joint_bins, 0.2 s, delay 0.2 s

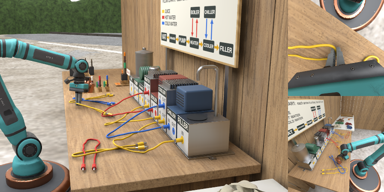R joints -13 -23 133 -5 78 -26, 368 54 24, -11 -11 -99, -65 76 -1, 6. Base. Camera 144 -1854 536, 31 92 -24, 95 -32 -1

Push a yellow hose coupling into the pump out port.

112 129 127 130 128 143 12 128 128 128
